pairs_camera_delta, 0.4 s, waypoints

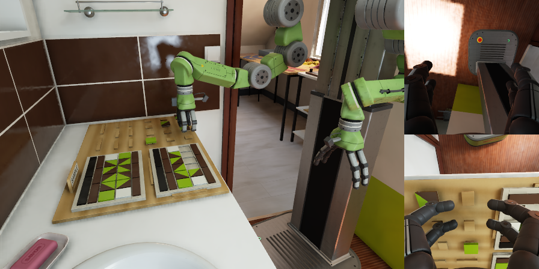R -62 -20 1025, 2 92 40, 25 38 -89, 48, tips 18 -33 130, 18 31 131, -18 32 131, -18 -32 131. L 437 117 819, 2 91 41, -41 -37 83, 126, tips 18 74 147, 18 -74 147, -18 -74 147, -18 74 147. Base. Camera 456, -2 -91 -41

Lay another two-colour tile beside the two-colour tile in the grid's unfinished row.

R: position x=-13 y=-12 z=+88 rotation rx=+0.6 ry=+0.0 rz=+0.0 grip=+1 thumb thumb_x=+0 thumb_y=+0 thumb_z=+0 index index_x=+0 index_y=+0 index_z=+0 middle middle_x=+0 middle_y=+0 middle_z=+0 ring ring_x=+0 ring_y=+0 ring_z=+0 | L: position x=+0 y=+0 z=+0 rotation rx=-0.1 ry=+0.0 rz=+0.0 | base forward=+0 left=+0 turn_left=+0.0
